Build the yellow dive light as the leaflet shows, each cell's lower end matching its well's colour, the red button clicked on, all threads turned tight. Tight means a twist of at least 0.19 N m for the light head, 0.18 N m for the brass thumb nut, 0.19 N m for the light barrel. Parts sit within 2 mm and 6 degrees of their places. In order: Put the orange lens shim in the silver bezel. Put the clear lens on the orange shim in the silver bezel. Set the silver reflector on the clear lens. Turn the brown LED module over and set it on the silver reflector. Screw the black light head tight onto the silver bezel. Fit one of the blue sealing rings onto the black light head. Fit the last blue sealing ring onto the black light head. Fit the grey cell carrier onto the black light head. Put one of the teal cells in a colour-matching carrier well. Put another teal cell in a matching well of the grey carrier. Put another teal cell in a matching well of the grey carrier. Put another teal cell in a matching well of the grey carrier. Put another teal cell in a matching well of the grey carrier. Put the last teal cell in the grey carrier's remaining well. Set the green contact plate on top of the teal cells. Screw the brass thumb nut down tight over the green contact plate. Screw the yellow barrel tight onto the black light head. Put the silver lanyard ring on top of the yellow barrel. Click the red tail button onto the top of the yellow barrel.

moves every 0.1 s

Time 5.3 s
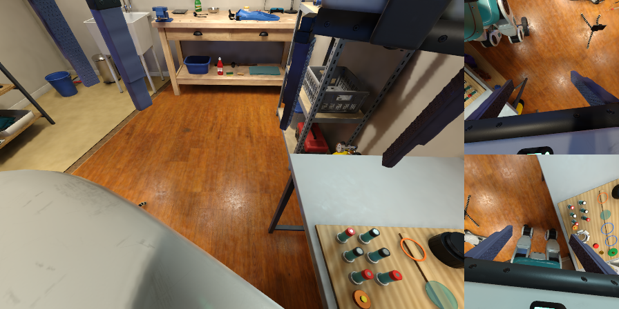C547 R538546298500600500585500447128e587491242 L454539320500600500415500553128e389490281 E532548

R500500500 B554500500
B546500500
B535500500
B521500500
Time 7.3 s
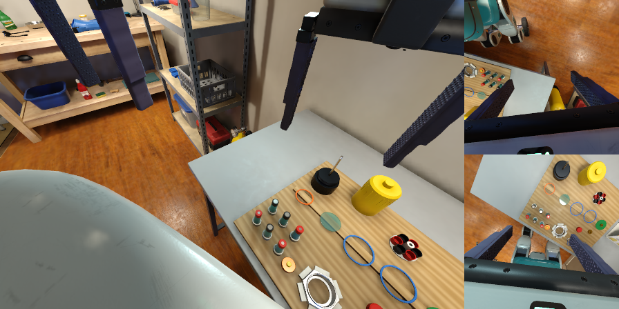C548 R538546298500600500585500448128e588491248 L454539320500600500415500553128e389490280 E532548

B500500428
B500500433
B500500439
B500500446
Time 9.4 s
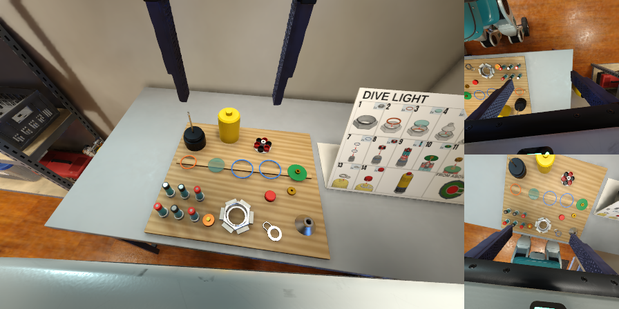C554 R499544309500600500600500499128e570489289 L415537284500600500400500502128e380488221 E501554

hold
hold
hold
hold
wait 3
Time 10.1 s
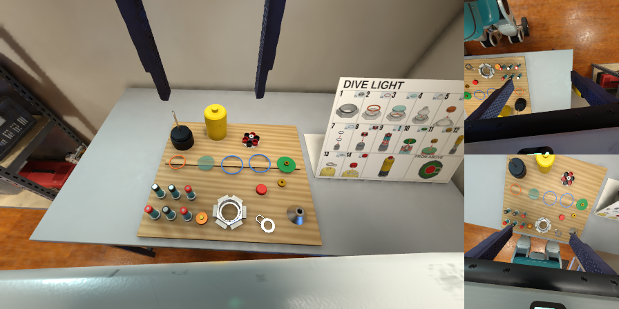C555 R495543309500600500600500504128e567489293 L413537280500600500400500496128e381488214 E498555

L499500500500499500500
L498502501501496499500
L497503503501493497500
L496505505502490496500
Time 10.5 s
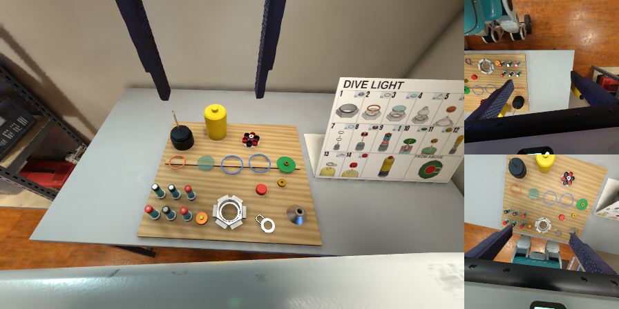C555 R495543309500600500600500504128e567489293 L412538281503600501401503488128e380489214 E498555

L494507506502486495500e490514498
L493508507502483494500e488518499
L493510510502480493500e488520499
L493513512502478491500e488523499
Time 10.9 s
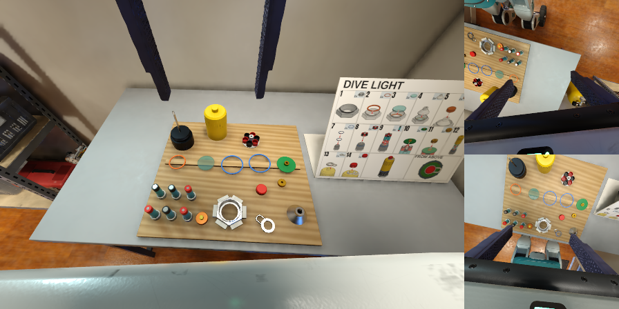C555 R495543309500600500600500504128e567489293 L409542284512599507409514461128e375497213 E498555

L494515513501476490500e487526500
L495517515500474489500e486529503
L497519517499473488500e487530506
L501521519497472487500e487534508
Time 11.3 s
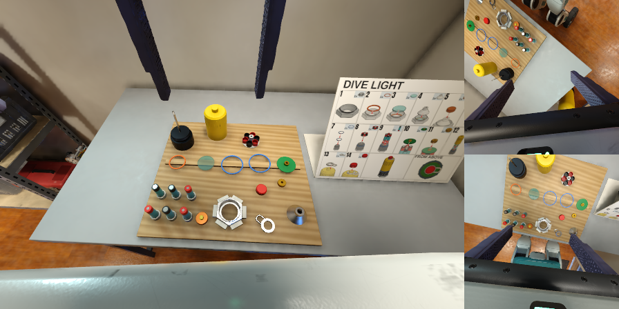C555 R495543309500600500600500504128e567489293 L407550291526596514436528429128e369510214 E498555

L505523521495471486500e489534512
L509524523494471486500e491533515
L514524525492472486500e492535520
L519524527491473486500e493534524
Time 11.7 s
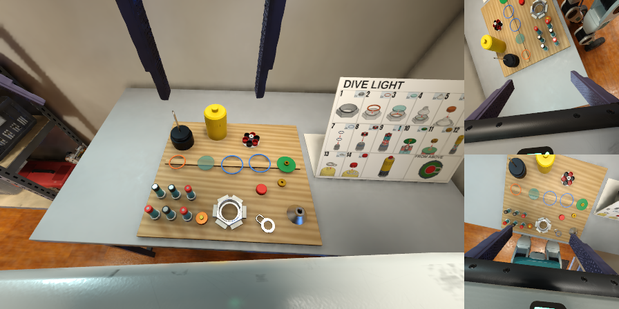C555 R495543309500600500600500504128e567489293 L412561302540590518479528406128e365525222 E498555

L524525527489474486500
Re501500500 L531523528488476487500e500530531
L538523529487478488500e503529537
L544521528488485491500e508526544
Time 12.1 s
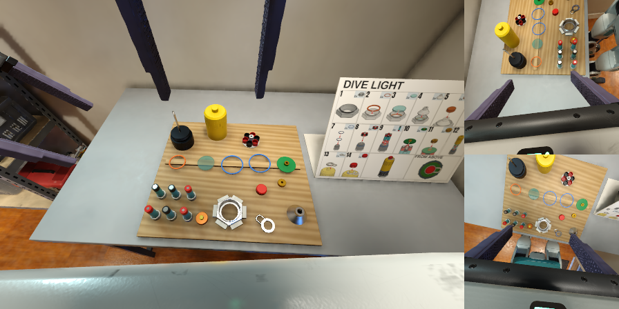C555 R495544309500600500600500504128e567489293 L427571315550585517517509402128e365539236 E498555

L545519523491497496500e512519548
L541515518496508501500e515508548
L536511513500515505500e517500545
L532509510502518508500e519493543
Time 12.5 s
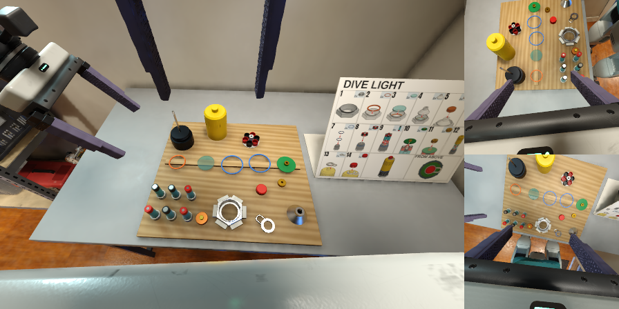C555 R495543309500600500600500504128e567489293 L445578322549587504503503400128e372544258 E498555

L527508509502519511500e521488541
L523506509503518512500e522484537
Re501499500 L519504508503516513500e522481533
L514502508503514514500e522479529
